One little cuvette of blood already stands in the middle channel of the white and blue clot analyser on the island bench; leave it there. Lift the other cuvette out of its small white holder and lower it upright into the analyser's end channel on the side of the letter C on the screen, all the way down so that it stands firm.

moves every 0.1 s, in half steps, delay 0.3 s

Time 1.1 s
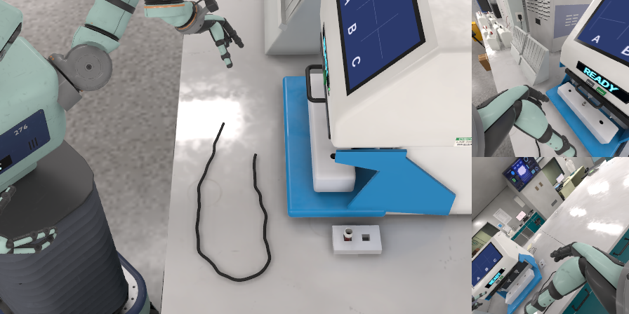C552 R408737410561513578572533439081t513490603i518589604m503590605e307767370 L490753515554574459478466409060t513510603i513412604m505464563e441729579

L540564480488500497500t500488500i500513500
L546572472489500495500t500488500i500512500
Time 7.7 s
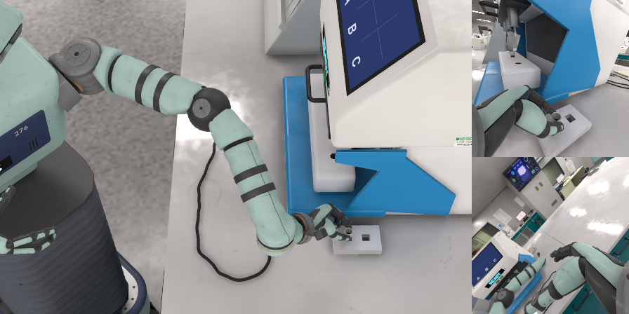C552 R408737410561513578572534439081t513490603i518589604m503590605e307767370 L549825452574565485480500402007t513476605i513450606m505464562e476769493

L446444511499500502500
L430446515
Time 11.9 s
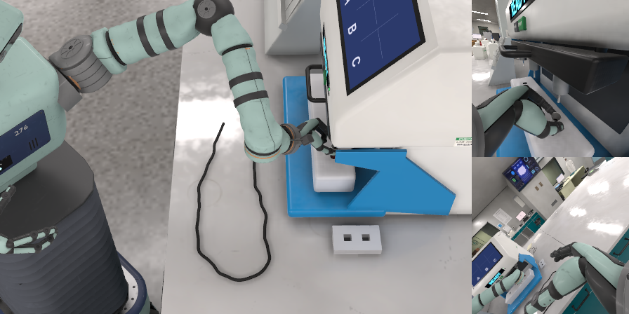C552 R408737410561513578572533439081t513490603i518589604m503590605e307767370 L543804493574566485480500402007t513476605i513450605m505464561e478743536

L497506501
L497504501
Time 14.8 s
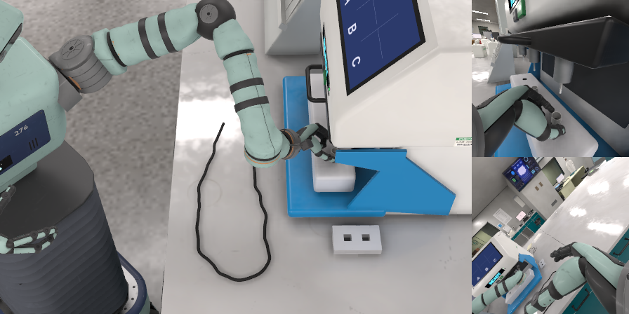C552 R408737410561513578572533439081t513490603i518589604m503590605e307767370 L543808493574566485480500402017t513482605i513441606m505464562e478745535

L476480504
L458474503
L445470494
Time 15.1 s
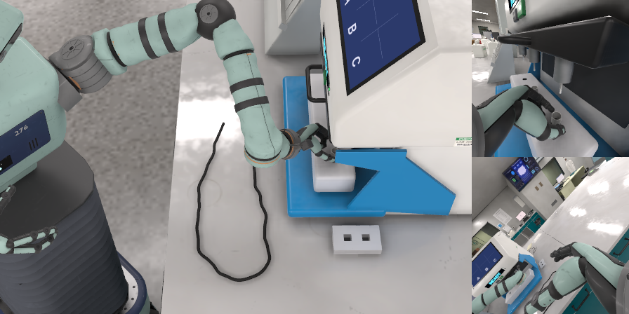C552 R408737410561513578572534439081t513490603i518589604m503590605e307767370 L543808493574566485480500402017t513481605i513441606m505464562e478745535

L434468485
L425470480
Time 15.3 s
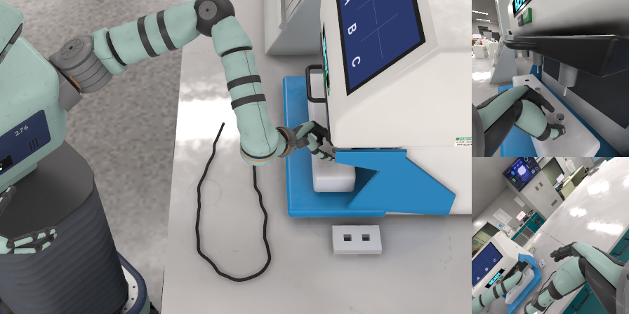C552 R408737410561513578572534439081t513490603i518589604m503590605e307767370 L540806494574566485480499402017t513481605i513441606m505464562e478744536

L428474477
L437478480
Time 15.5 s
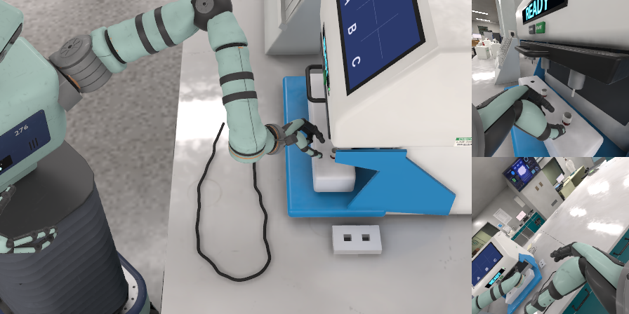C552 R408737410561513578572533439081t513490603i518589604m503590605e307767370 L533803493574566484480499402017t513481605i513441606m505464562e477742537

L452482487
L466486491
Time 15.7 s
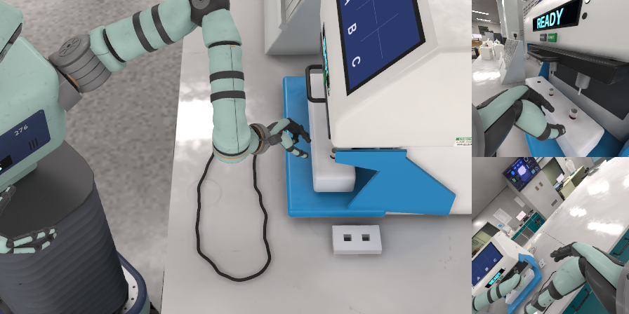C552 R407737410561513578572533439081t513490603i518589604m503590605e307767370 L525800490574566484480499402017t513481605i513441606m505464562e476739537

L480492495
hold
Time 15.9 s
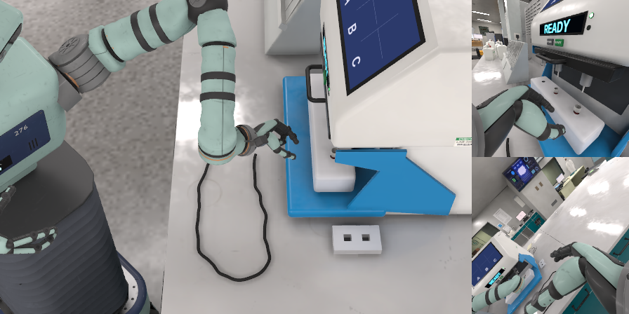C552 R407737410561513578572534439081t513490603i518589604m503590605e307767370 L519798488574566484480499402017t513481605i513441606m505464562e475737535

hold
hold
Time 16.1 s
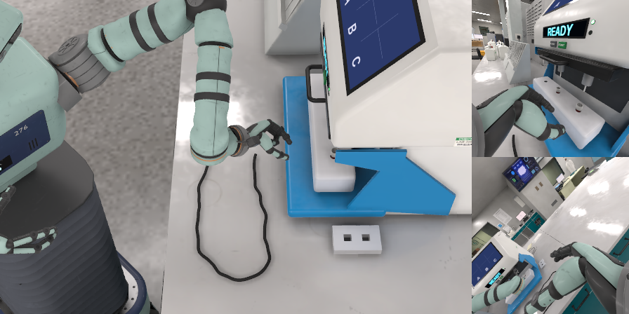C552 R407737410561513578572533439081t513490603i518589604m503590605e307767370 L516797487574566485480500402017t513481605i513441606m505464562e474735534

hold
hold
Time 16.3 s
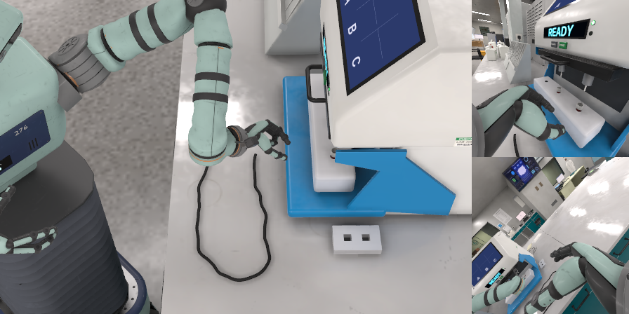C552 R407737410561513578572533439081t513490603i518589604m503590605e307767370 L515797487574566485480500402017t513481605i513441606m505464562e474735534

hold
hold
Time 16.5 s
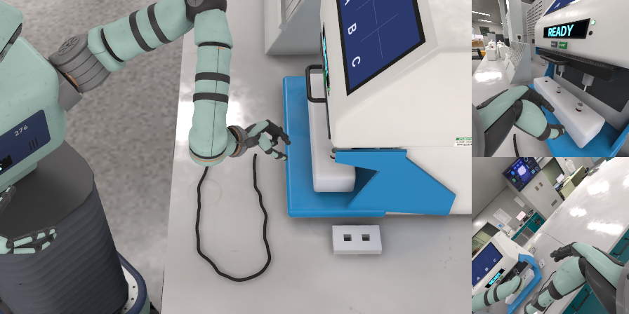C552 R408737410561513578572534439081t513490603i518589604m503590605e307767370 L516797487574566485480500402017t513481605i513441606m505464562e474735534

hold
hold
